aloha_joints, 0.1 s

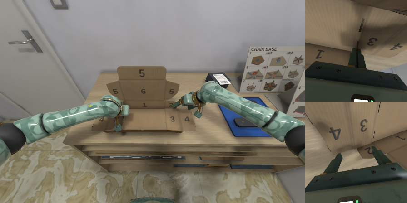R joints 62 41 -66 90 84 -70 58, 579 -171 59, 33 36 -88, -13 93 33, 90. L joints 64 38 -79 103 58 -87 94, 547 171 43, 49 1 -87, 0 100 1, 2. Torso joints 291. Base. Head 0 48. Camera 162 0 565, 67 0 -74, 0 -100 0
[1.113, 0.669, -1.376, 1.801, 1.020, -1.524, 1.640, 0.02, 1.074, 0.707, -1.144, 1.568, 1.458, -1.214, 1.011, 0.82, 0.291, 0.000, 0.000, 0.000, 0.001, 0.836]

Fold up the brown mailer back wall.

[1.112, 0.654, -1.383, 1.767, 1.036, -1.514, 1.614, 0.00, 1.082, 0.716, -1.115, 1.457, 1.460, -1.171, 0.868, 0.82, 0.291, 0.000, 0.000, 0.000, 0.000, 0.836]
